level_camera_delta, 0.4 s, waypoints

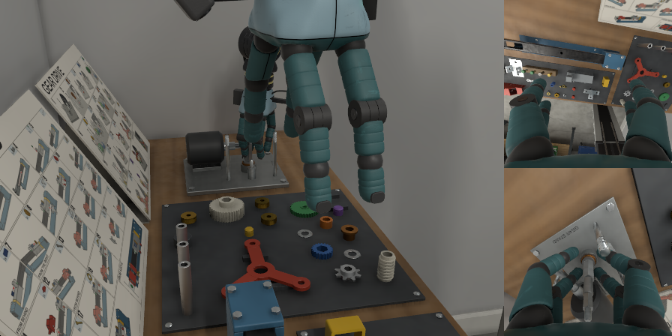R 3 371 984, -5 100 3, -35 1 -94, 24, tips 19 -20 131, 19 20 131, -19 16 134, -19 -16 134. L 36 130 338, 0 100 0, -31 0 95, 112, tips 19 66 131, 19 -66 131, -19 -66 131, -19 66 131. Base. Camera 1286, -1 39 92, 100 2 0

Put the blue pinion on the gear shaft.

R500499499500500500499t500501500i500499500m500506497r500494497 L500500500500500500500 B500500500
